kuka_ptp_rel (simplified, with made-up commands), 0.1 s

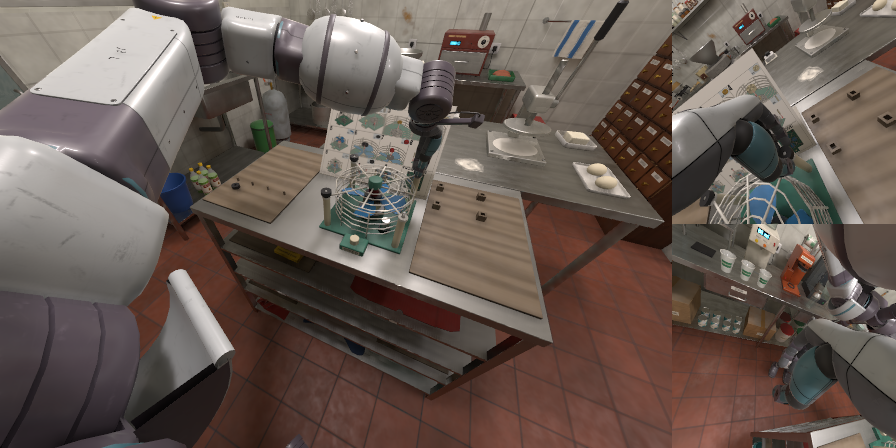R joints 167 53 -136 89 -46 115 32, 620 -440 284, 0 0 -100, -100 9 0, 36, tips 21 30 153, 30 86 155, 6 86 155. L joints 146 52 -119 105 64 -67 81, 815 297 145, 0 1 -100, -93 -36 0, 22, tips 21 -33 154, 30 -78 155, 5 -74 155. Torso joints 363. Base. Head 45 45. Camera 216 57 496, 50 50 -70, 71 -71 0

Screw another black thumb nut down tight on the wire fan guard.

R: PTP_REL {A1 -0.07, A2 0.02, A3 -0.02, A4 -0.08, A5 -0.05, A6 0.00, A7 -0.11}
R: GRIP(35.6)
L: PTP_REL {A1 0.13, A2 1.21, A3 -0.21, A4 -0.53, A5 2.63, A6 5.01, A7 -9.62}
L: GRIP(4.3)
L: SET_thumb({thumb_x 1.4, thumb_y -13.6, thumb_z -6.0})
L: SET_index({index_x 0.0, index_y 8.5, index_z -3.9})
L: SET_middle({middle_x -0.1, middle_y 4.5, middle_z -2.1})
